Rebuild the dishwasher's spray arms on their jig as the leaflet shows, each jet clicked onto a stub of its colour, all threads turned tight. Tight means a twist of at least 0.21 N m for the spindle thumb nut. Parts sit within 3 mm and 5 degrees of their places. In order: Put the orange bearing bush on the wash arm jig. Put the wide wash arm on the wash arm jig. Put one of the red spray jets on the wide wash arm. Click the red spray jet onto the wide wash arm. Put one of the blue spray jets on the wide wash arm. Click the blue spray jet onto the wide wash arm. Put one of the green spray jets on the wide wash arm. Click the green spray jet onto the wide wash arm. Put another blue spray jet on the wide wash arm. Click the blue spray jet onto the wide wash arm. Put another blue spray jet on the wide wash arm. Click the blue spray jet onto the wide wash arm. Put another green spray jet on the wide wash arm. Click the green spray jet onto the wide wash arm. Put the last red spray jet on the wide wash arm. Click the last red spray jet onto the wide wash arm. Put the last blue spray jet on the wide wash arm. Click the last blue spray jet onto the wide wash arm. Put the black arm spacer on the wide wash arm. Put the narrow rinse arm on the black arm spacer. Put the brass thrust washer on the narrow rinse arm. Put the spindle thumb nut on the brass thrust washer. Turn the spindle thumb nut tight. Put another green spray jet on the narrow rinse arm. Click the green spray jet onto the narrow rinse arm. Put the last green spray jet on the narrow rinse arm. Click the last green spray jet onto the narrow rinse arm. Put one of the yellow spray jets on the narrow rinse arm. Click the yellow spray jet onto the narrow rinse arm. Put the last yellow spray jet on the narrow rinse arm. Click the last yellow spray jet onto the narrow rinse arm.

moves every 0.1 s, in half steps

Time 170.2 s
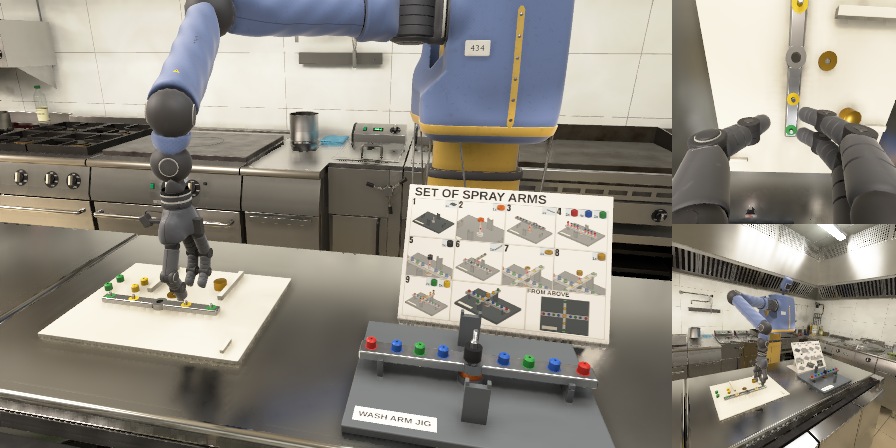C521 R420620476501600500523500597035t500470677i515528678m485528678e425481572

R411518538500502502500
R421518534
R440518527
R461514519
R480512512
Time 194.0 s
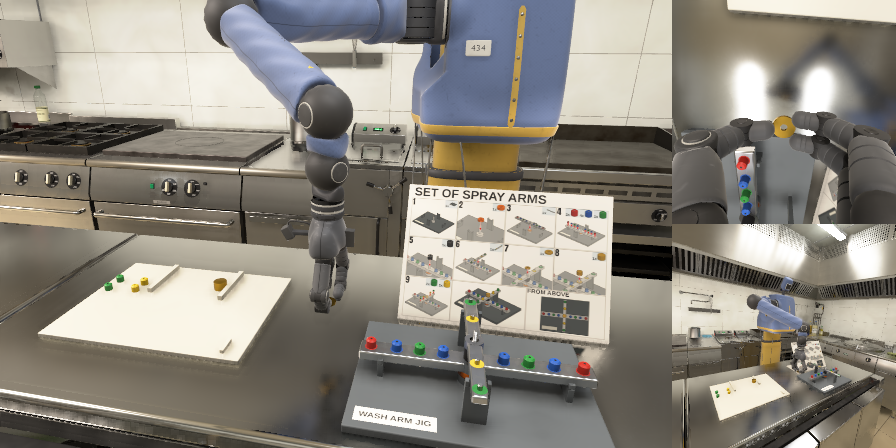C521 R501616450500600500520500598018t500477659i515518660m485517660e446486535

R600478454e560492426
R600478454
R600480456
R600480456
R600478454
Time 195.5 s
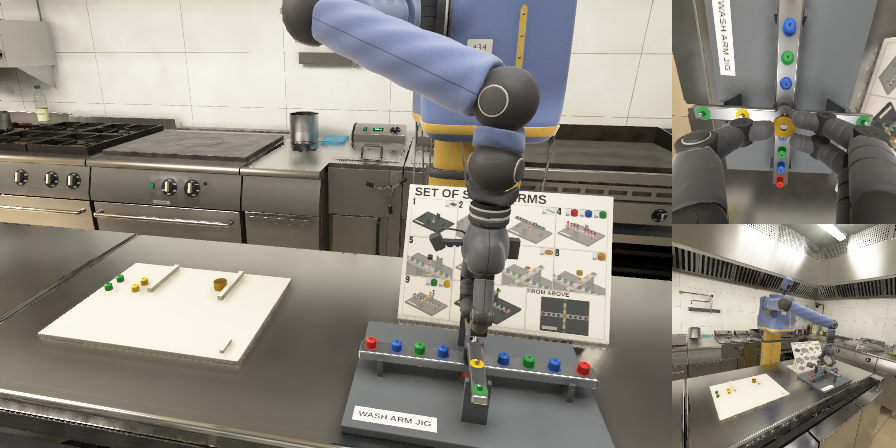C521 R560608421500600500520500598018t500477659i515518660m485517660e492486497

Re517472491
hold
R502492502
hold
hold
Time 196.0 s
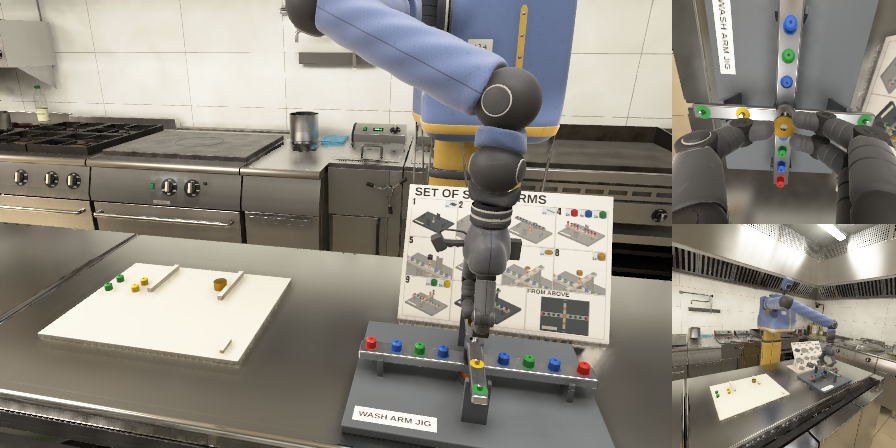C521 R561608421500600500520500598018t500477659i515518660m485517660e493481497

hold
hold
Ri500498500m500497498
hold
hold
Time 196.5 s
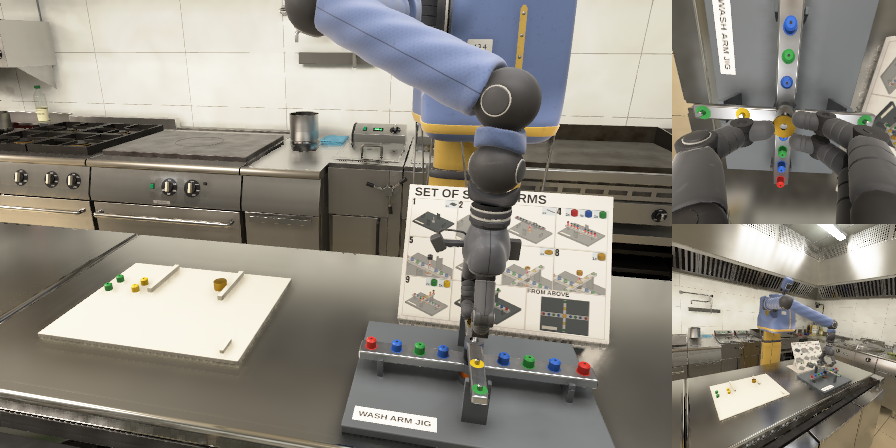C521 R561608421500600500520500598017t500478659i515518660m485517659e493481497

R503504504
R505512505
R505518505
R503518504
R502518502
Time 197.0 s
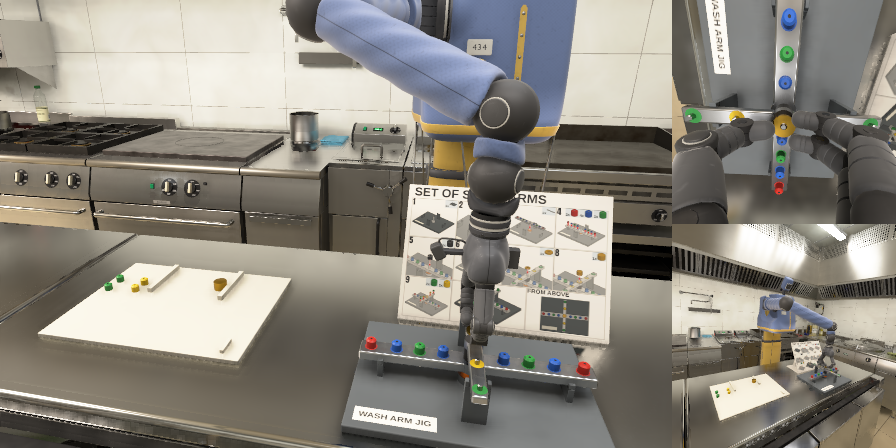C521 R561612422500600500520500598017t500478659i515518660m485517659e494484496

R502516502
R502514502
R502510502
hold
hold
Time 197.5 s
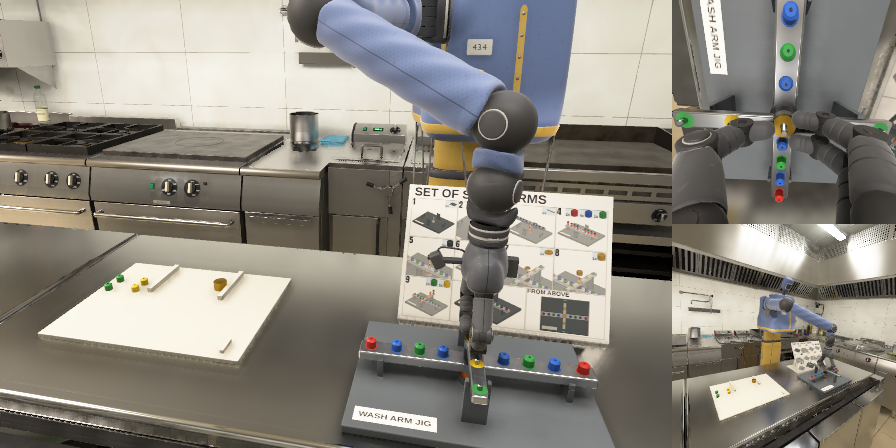C521 R561616421500600500520500598017t500478659i515518660m485517659e494486496

hold
Rt500502499m500499500
Rt500501500i500499500m500499500
R503494504t500498500i500502500m500502500
R502492502t500497500i500503500m500503500
R502484502t500495500i500506500m500506500
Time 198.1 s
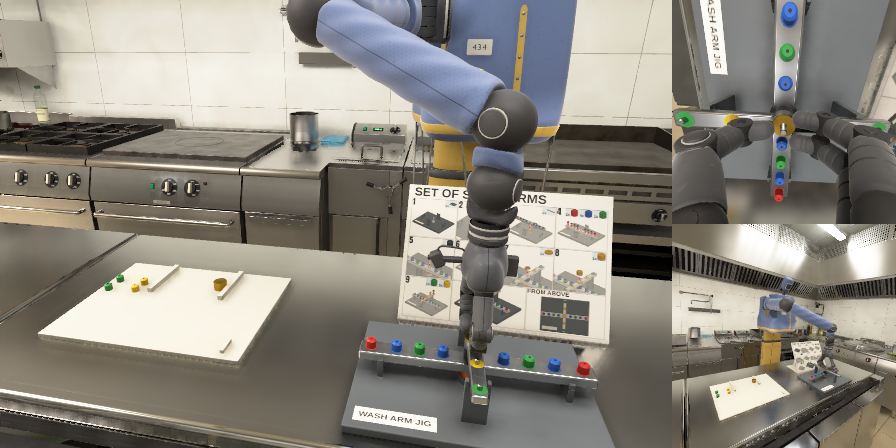C521 R561615421500600500520500598020t500476659i515519660m485518659e494486496

R502474502t500495500i500507500m500508500
R502458502t500497500
R502450502m500504501
R502452502
R503464504
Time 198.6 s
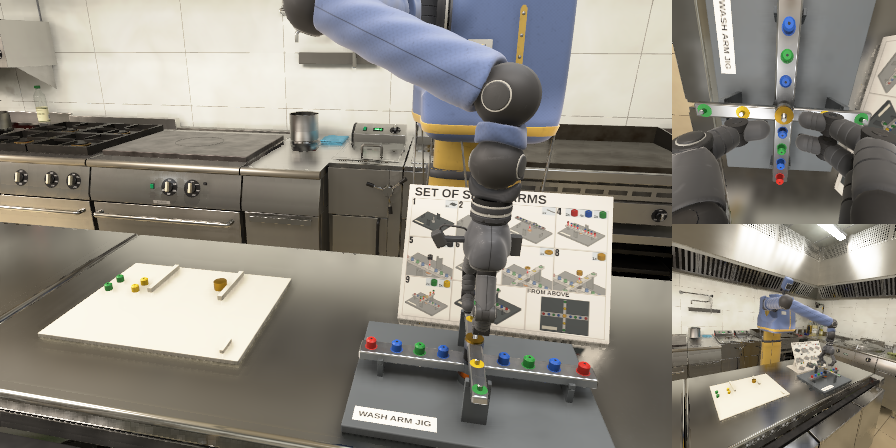C521 R561606422500600499520501598032t500472659i515526661m485526660e493481497

R502480502
hold
hold
hold
Rm500501500
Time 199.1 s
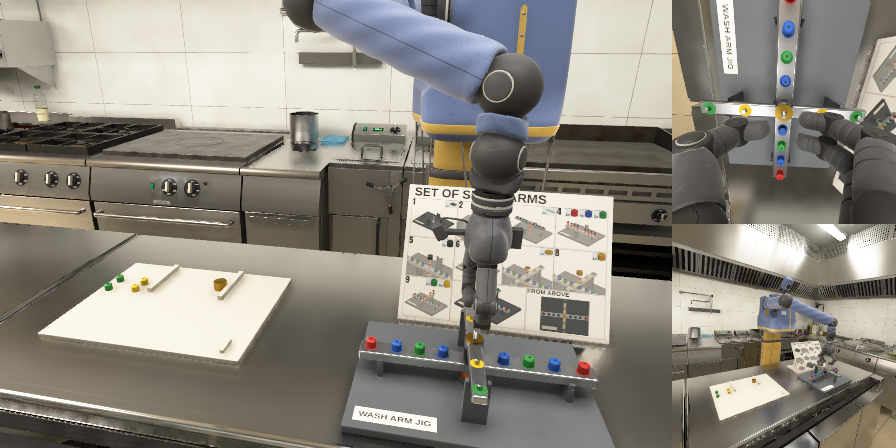C521 R561604421500600500520500598032t500472659i515526661m485526660e492479497

Rt500493508i500508507m500508507
Rt500475517i500527517m500528517
R502496502t500451519i500549518m500549518
Rt500452511i500553509m500553509
Rt500467501
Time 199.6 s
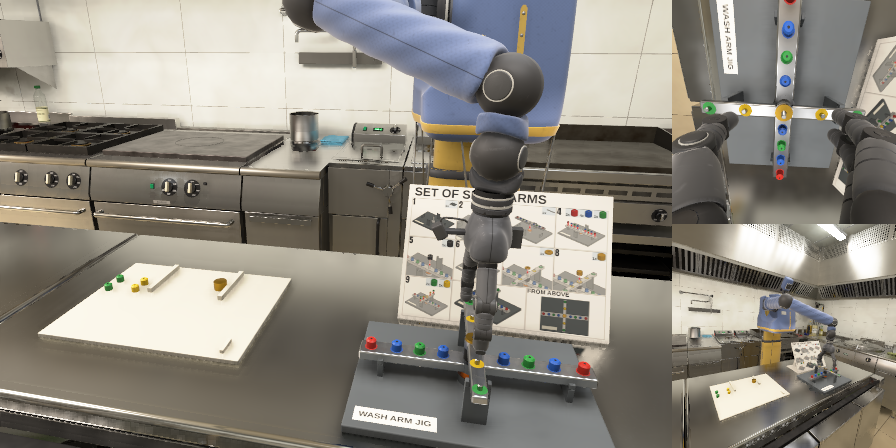C521 R561604421500600500520500598125t500426680i515574681m485574680e492479497

Rt500482497i500517498m500517498
Ri500505499m500505499
hold
R501494504t500503500i500496500m500496500
R492484510t500512500i500488500m500488500
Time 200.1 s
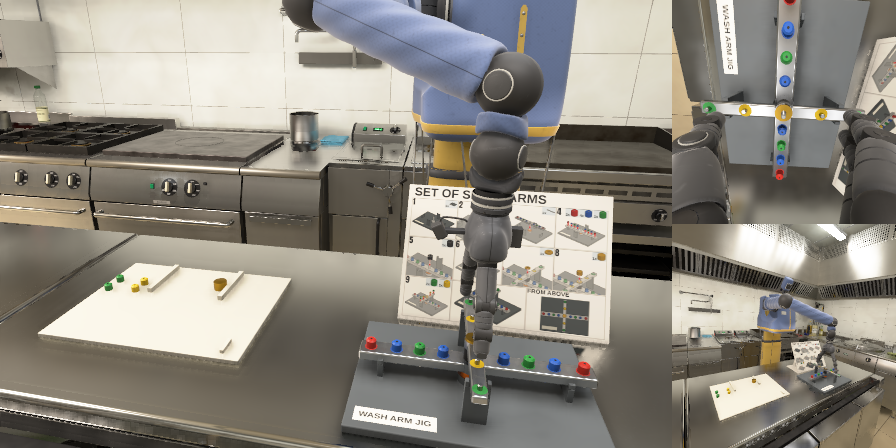C521 R561603422500600500520500598152t500411677i515587679m485587679e492479497

R477476518
R455480532t500509499i500491499m500490499
R435492546500498500500t500507499i500491499m500490499e443488534
R424502552502496500500t500506499i500490499m500489499e432494542
R420506555502496500500t500506500i500489500m500488500e429502547
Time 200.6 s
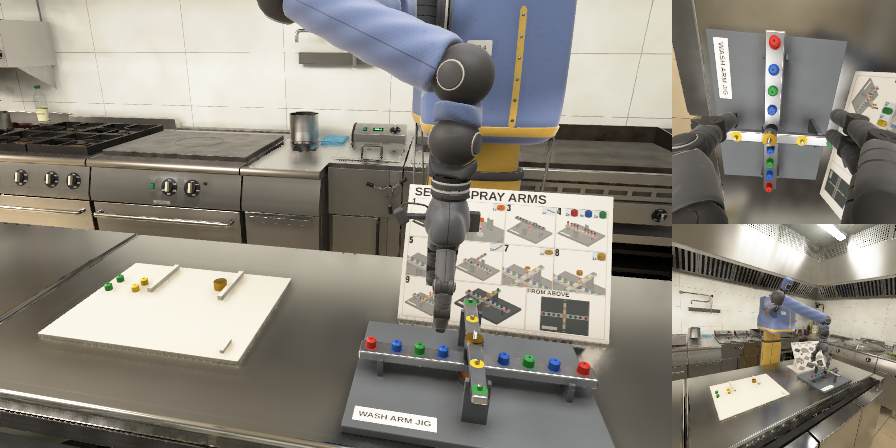C521 R545601432500600500518500598120t500426677i515569678m485568678e478476506

R420512555500496500500t500507500i500488500m500487500e433504548
R422514554500496500500t500508500i500488500m500487500e432506553
R422512554502496500500t500508500i500488500m500488500
R420510555502496502500t500508500i500488500m500488500
R420512555500496502500t500509500i500488500m500488500
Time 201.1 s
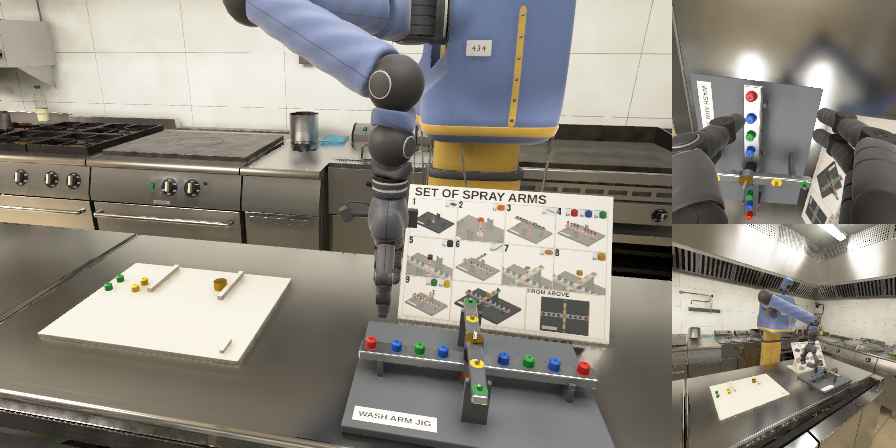C521 R523605446500600500515500599090t500438677i515551678m485549678e460476520

R420512555500496500500t500509500i500488500m500488500
R420512555500496500500t500510500i500488500m500488500e442504563
R420512555500494500500t500509500i500488500m500488500e450502560
R420510555t500511500i500488500m500488500
R420510553500496500500t500512500i500494500m500495500
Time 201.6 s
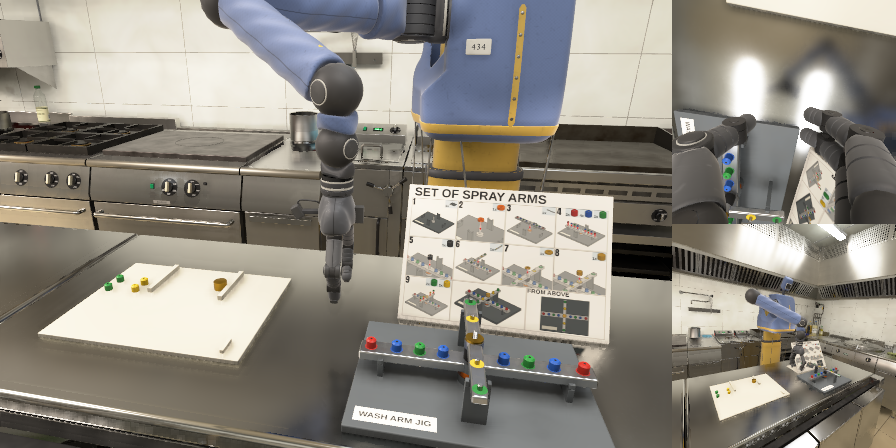C521 R500609460500600499511501599057t500453677i515533678m485531678e444477538

R420514555502496500500t500512500i500495500m500495500
R420512555502496502500t500512500i500496500
R420510555500496502500t500504500i500499500m500499500e461506566
R422510554500496500500t500503499i500496499m500497499e461504570
R422510554500496500500t500504500i500499500m500499500e463502569
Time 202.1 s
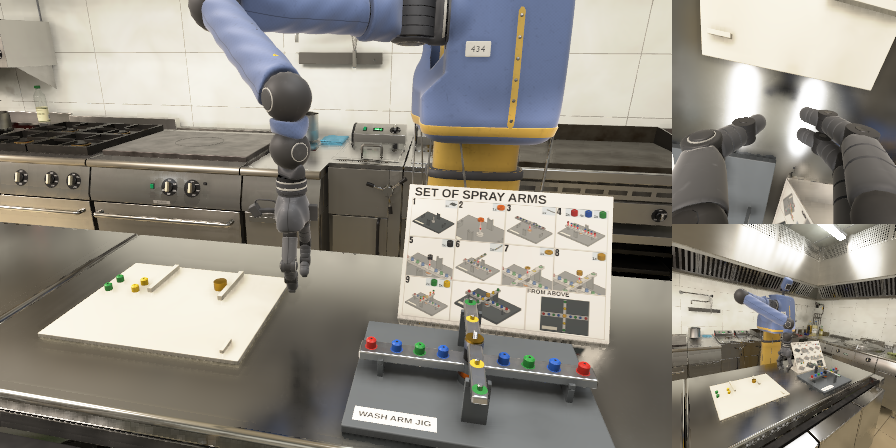C521 R478613474500600500506500600041t500465676i515529678m485528677e432478557

R420510555500496500500t500503500i500499500
R420512553500496502500t500505499i500497500m500498500
R420514555500496502500t500501500i500499500m500500501
R422510554500494500500t500503500i500498500m500498500
R420510555t500501500i500502500m500501500
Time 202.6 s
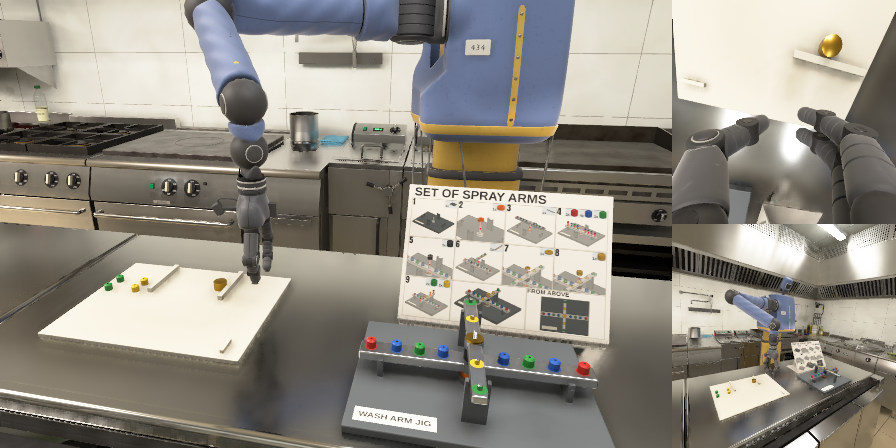C521 R456617489500600500502500600035t500470676i515527678m485527678e423480577

R420512555500496500500t500501500
R422512552500496502500m500502500
R427514549500496502500
R435514544
R449514535
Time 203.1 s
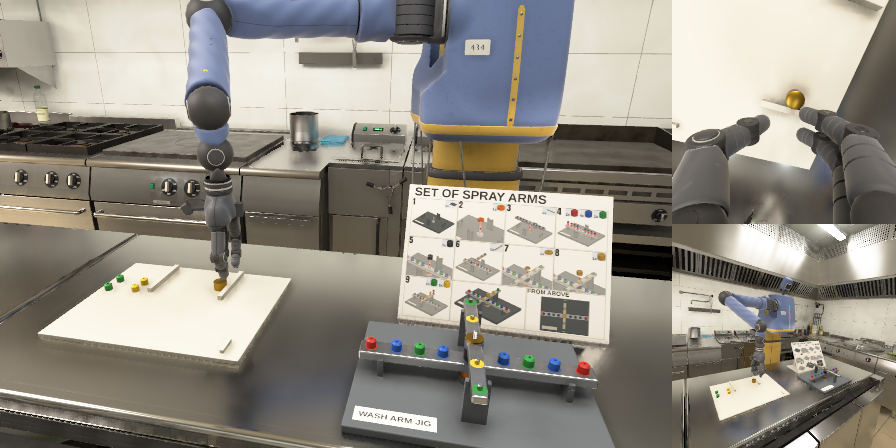C521 R436621501500600500499500600036t500470676i515529678m485528678e418483594

R468512524
R480512516
R490512510
hold
hold
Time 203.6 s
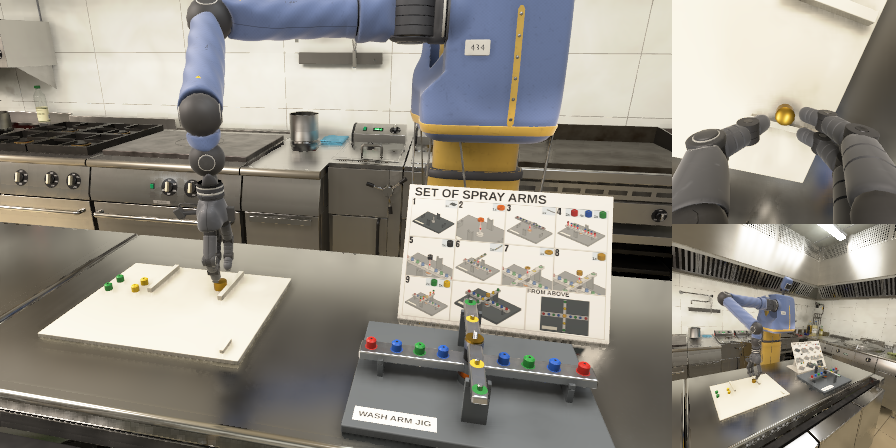C521 R431625504500600500499500600036t500470676i515529678m485528678e418485598

R502496502
hold
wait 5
R504496511504498499500
R502494522508496501500
R501494530514494500500
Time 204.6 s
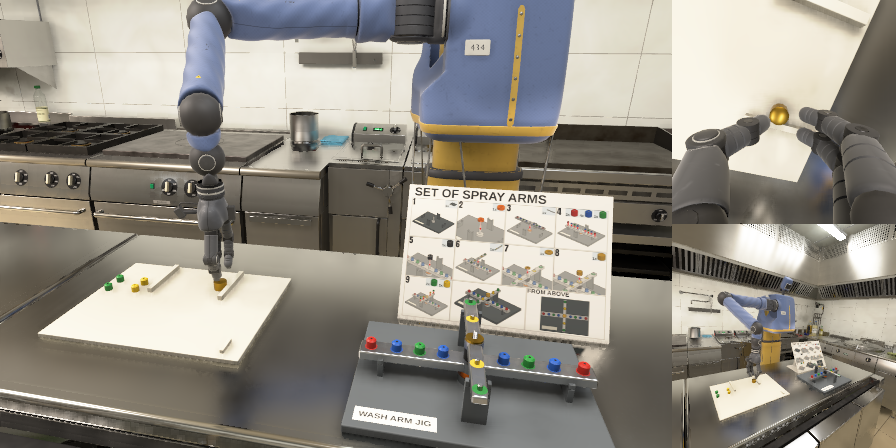C521 R431624507500600504497496600036t500470676i515529678m485529678e418484597

R502496536516494501500
R501502530513496502500
R500506522506498501500
R502508514
R503508506
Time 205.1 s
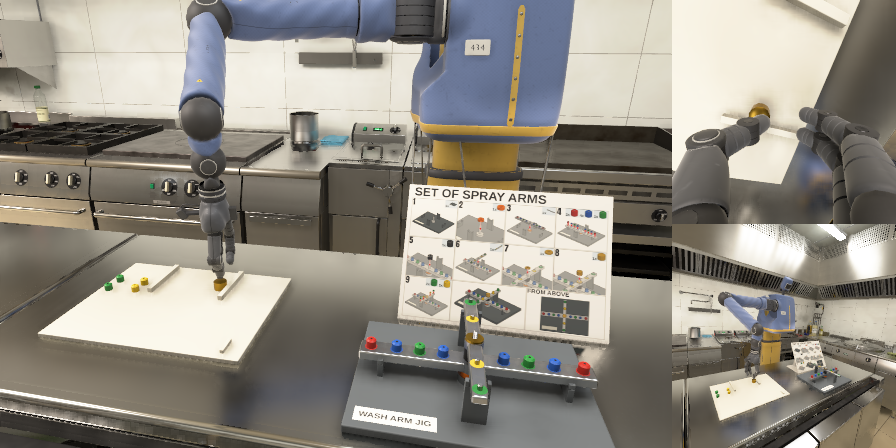C521 R431626513499599511494489599036t500470676i515529678m485529678e418485596

R502504502
hold
hold
R496498503
R490500504
R489498504
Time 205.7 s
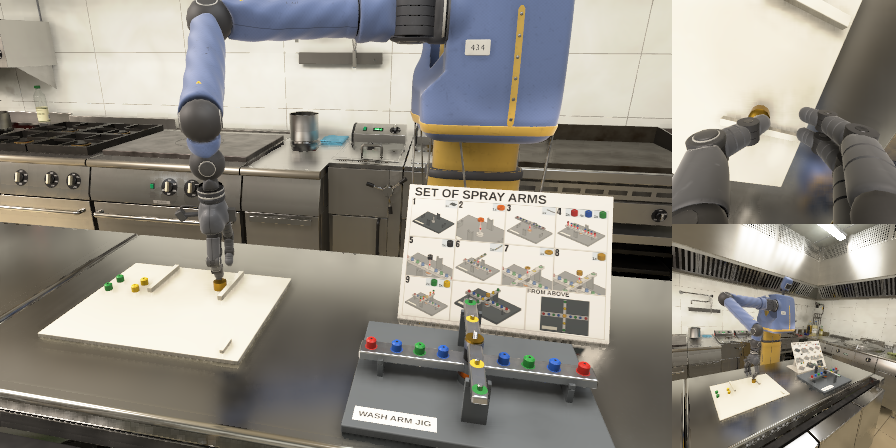C521 R430627513499599511494489599036t500470676i515529678m485529678e418485596

R489496504
R490492504t500499501
R496486501
R501482494498500500500
R506482487494500499500
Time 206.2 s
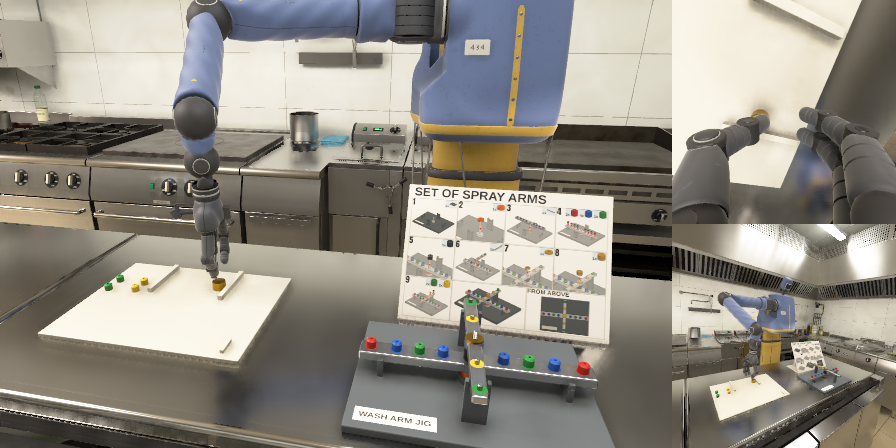C521 R427625512499599511494489599037t500469677i515529678m485529678e418485597

R510488476488500500500
R510494466486500500500
R508496466488500500500
R506496475490500500500
R504496487
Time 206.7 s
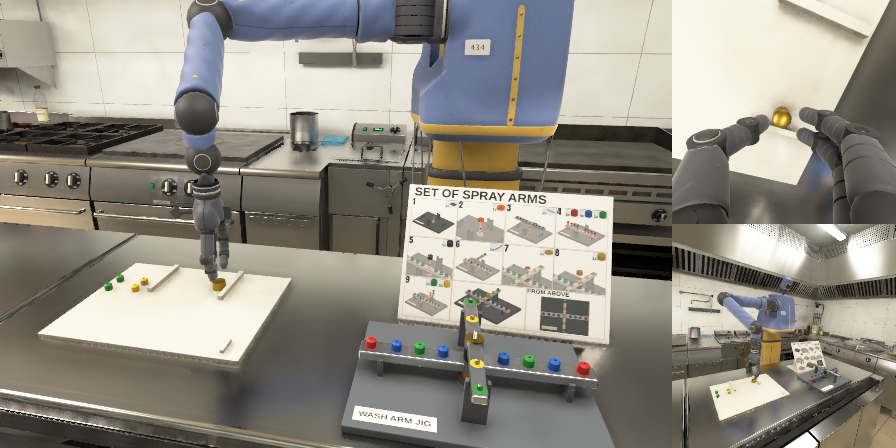C521 R429624505500600502494498600037t500469677i515529678m485529678e418485598

R504496499
hold
hold
hold
hold
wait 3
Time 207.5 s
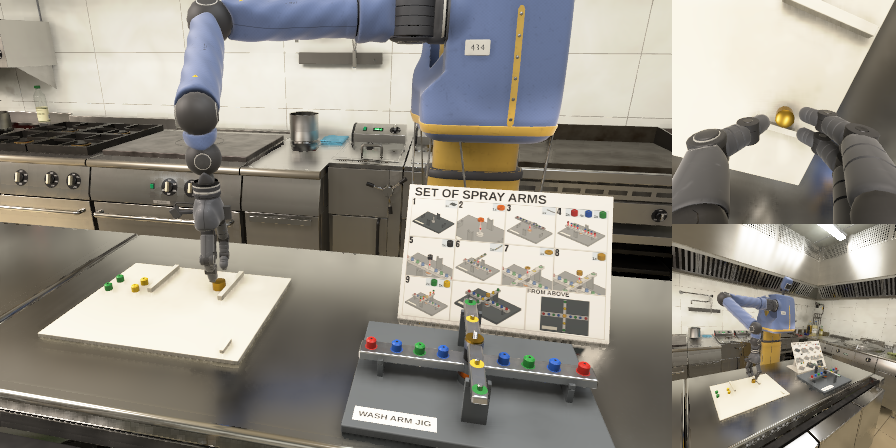C521 R429624504500600500494500600037t500469677i515529678m485529678e417485599

R507506503500494500500t500503499i500499500m500499500
R511516502500488500500t500509498i500494499m500494499
R510520500t500504499i500498500m500498500
R506518501t500509497i500493498m500493498
R502514502t500497501i500500501m500501501
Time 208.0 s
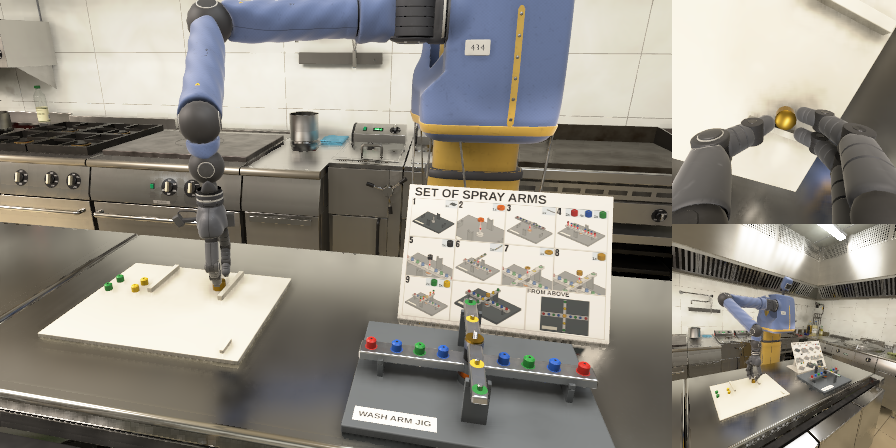C521 R431629504500600500489500599023t500478675i515524677m485523677e418486597

R500510502i500501501m500501501
R502508502t500495502
R503508504
R502504502
hold
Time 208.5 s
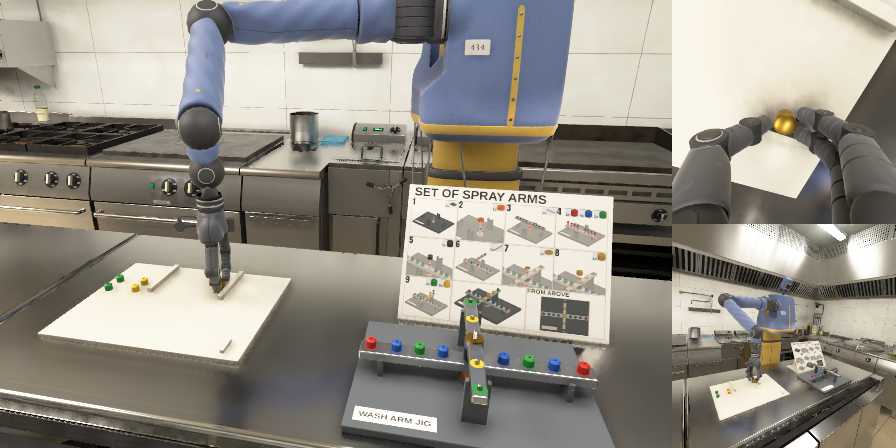C521 R430632504500600500489500599030t500473677i515525678m485525678e418488596

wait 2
Rt500505500i500495500m500495500
hold
Rt500505500i500495500m500494500
Rt500500499i500498500m500500499
Rt500504499i500498499m500497499
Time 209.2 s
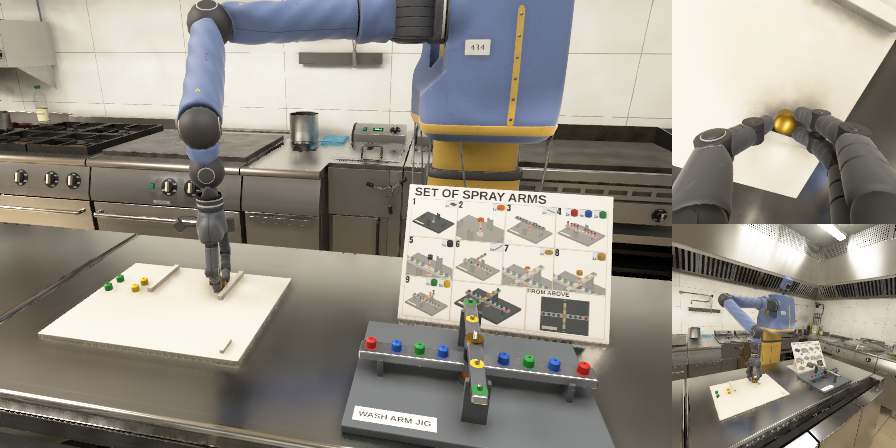C521 R430632504500600500489500599024t500475677i515522679m485523679e418488596

Rt500507497i500496498m500495498
hold
hold
R504486501i500496499m500494498
R506476501
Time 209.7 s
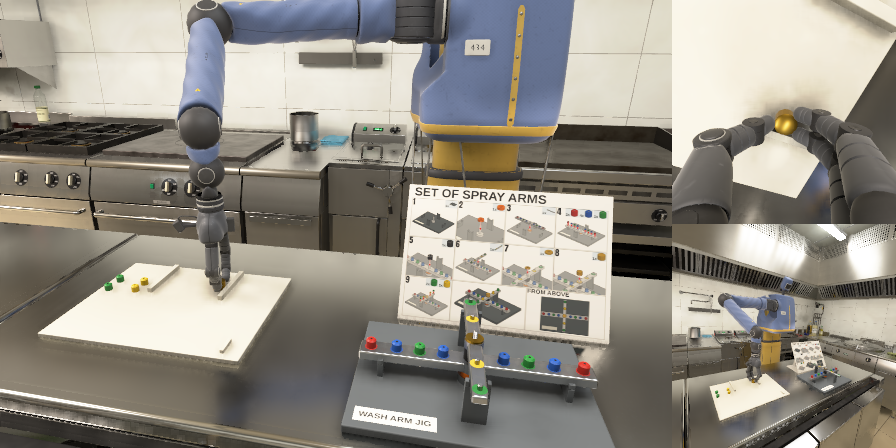C521 R430631504500600500489500599023t500477676i515521678m485522678e418487596

R513460496
R522448488
R544444474500494500500e504480479
R568446460500486500500e509480458
R584458449500472500500e514484439
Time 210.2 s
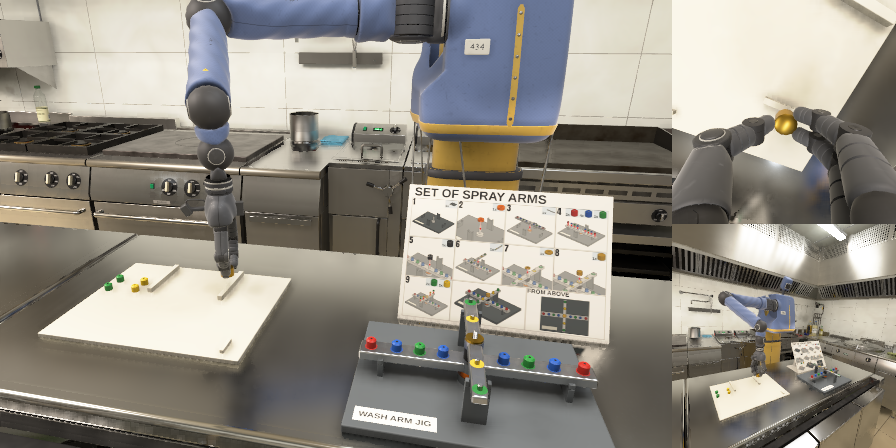C521 R437620500500600499486501599023t500477676i515521678m485522678e419483593

R592472445502460500500e517490426
R592478443502454500500e522490419
R592480445500452500500e526486418
R592480445500452500500
R594480445500452500500
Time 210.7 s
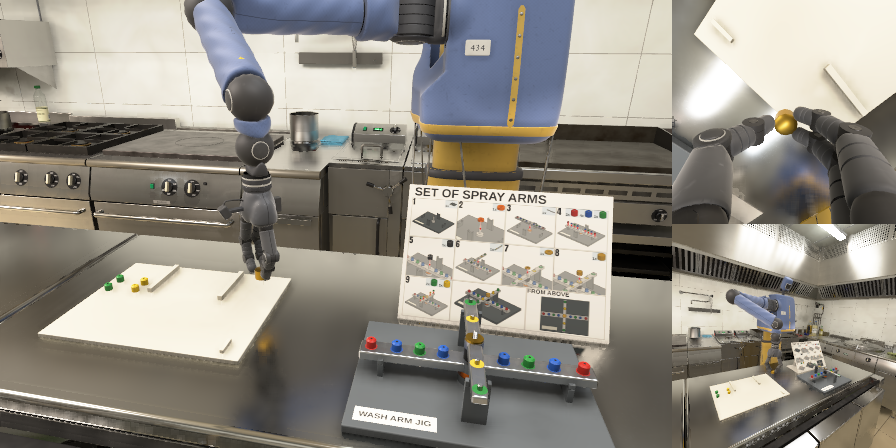C521 R463614483499600500446500584023t500477676i515521678m485522678e425479572

R594484445500452498500
R594482443500452498500
R594480443500452498500e548486412
R594480445500452500500
R594480445500452500500
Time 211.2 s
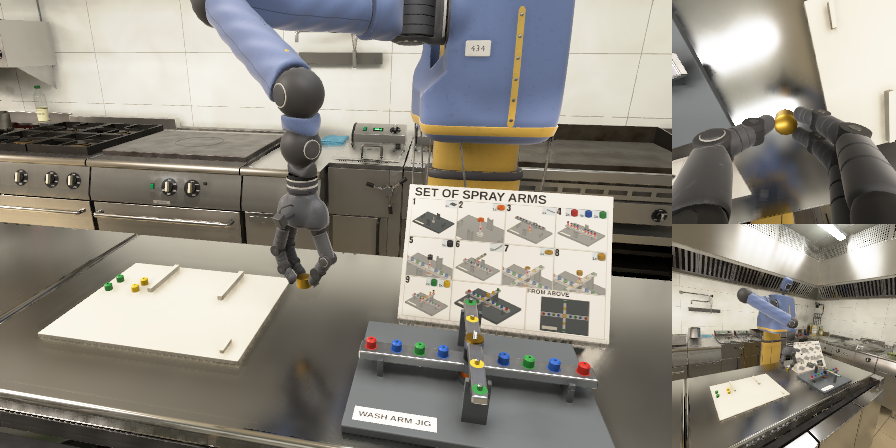C521 R486610469500600500417500556023t500477676i515521678m485522678e436476549

R594480445500454498500
R594480443498454498500
R594480443498452500500e565484420
R594480443500452500500
R594480443500452500500
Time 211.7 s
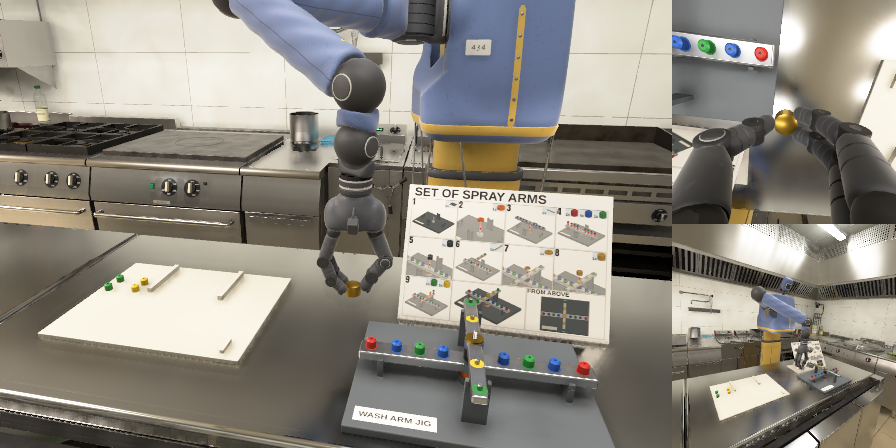C521 R511606453500600500401500514023t500477676i515521678m485522678e453471528

R594482445500452500500
R592480445498454498500
R592482445498454498500
R592482447500452500500e588482434
R594482445498452500500e594482435
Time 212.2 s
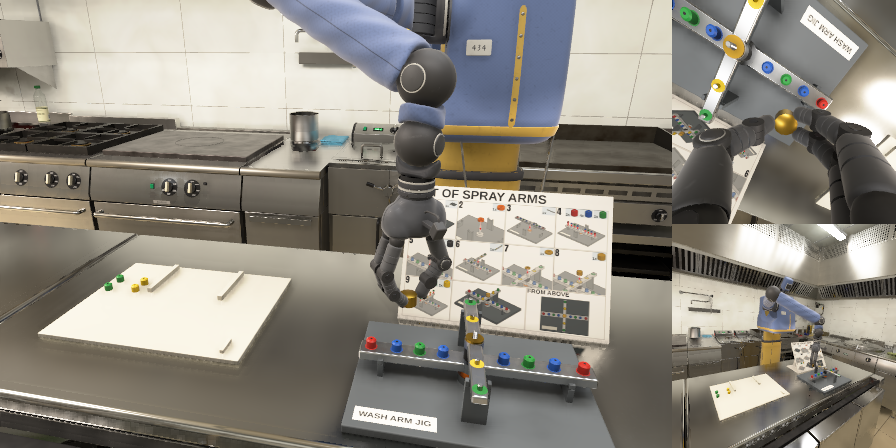C521 R537602437500600500406500466023t500477676i515521678m485522678e473467510

R594482443498454500500e591490441
R583486451498466500500
R572488459498478500500
R554496470
R537500479
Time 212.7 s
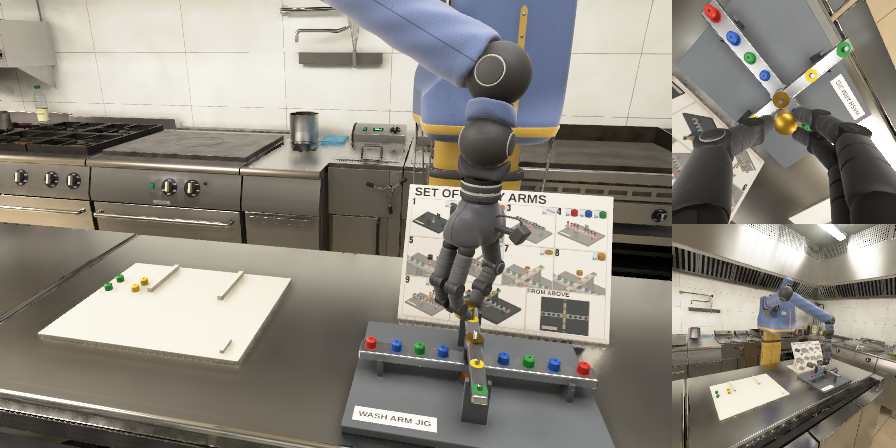C521 R558600424500600500419500441023t500477676i515521678m485522678e493465498

R522504488500500498500
R515506493
R508504499
hold
hold
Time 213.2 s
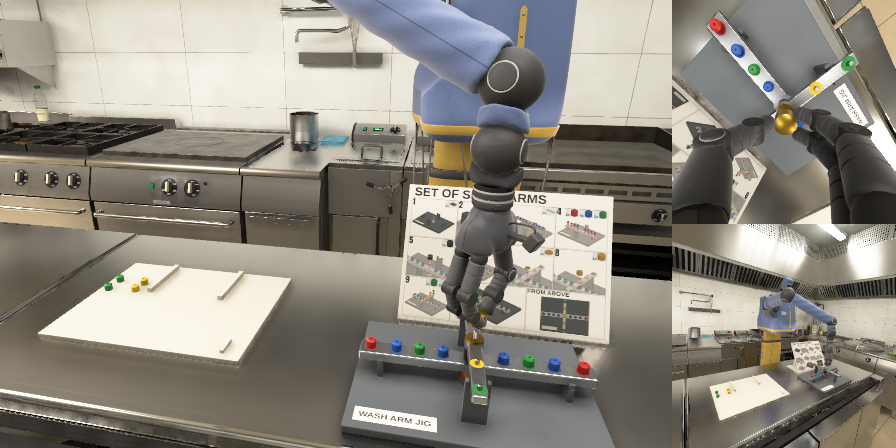C521 R561601422501600500419500441023t500477676i515521678m485522678e496467496

R502496502
hold
hold
R502498502500500502500
hold
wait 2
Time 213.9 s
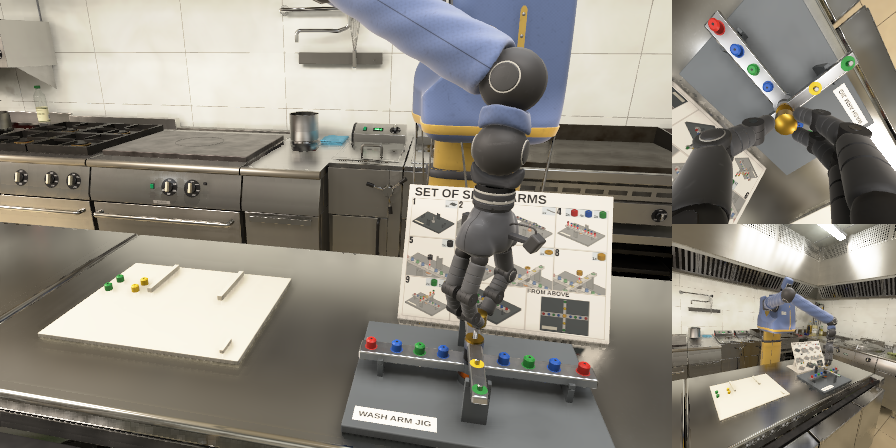C521 R561602421500600500419500441023t500477676i515521678m485522678e497467496

R503500504
R503508504
R505514503
R504514501
R502512502
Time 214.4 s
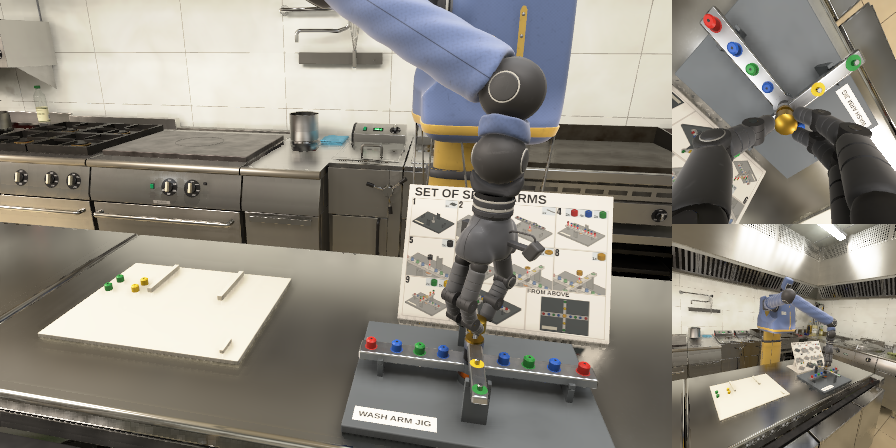C521 R561605422500600500419500441023t500477676i515521678m485522678e497469496

R502510502
R502508502
R502506502
R503502504
hold
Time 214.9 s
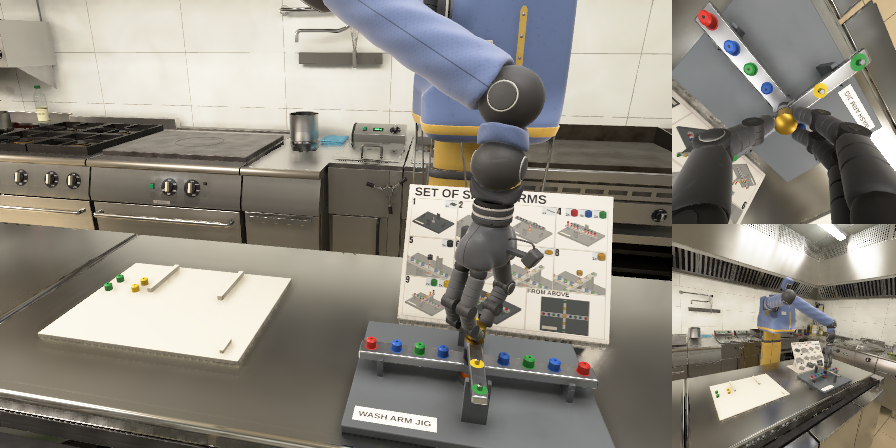C521 R561608422500600500419500441023t500476676i515521678m485522678e498471495

hold
R502496502500504500500i500495499
R502498502500522500500i500495498
R502500502500542500500t500507498
R502500502500556500500
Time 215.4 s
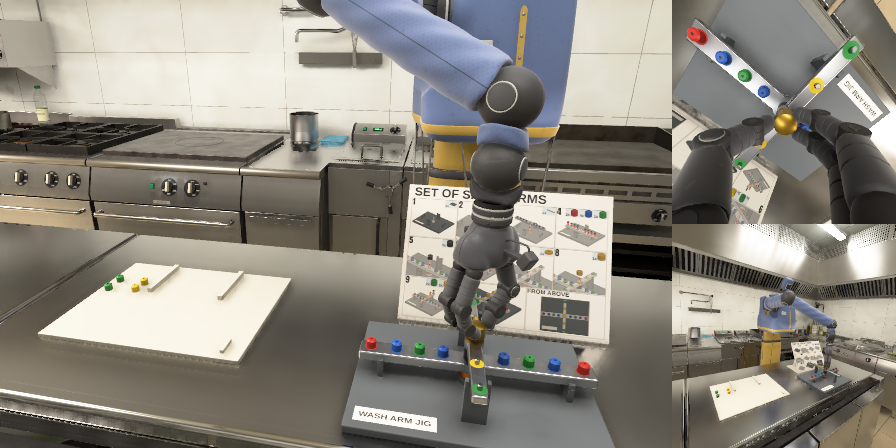C521 R561608422500600500411500455022t500476676i515521677m485522678e497473495

R500500502500564500500
R500500502498566500500
R500500502500564500500
R502498502500564500500
R502500502500566502500
